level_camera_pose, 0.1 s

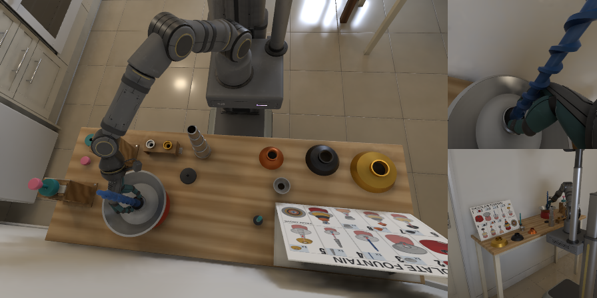R -338 713 91, 30 94 -18, -51 0 -86, 32, tips 13 17 105, 18 62 105, 3 62 105. Base. Camera 823, -8 94 34, 100 8 0
R415678273530594482449500414032t500500500i500500500m500500500 B500500500

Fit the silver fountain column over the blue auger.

R412674276531593482449500414037t500497500i500503500m500503500
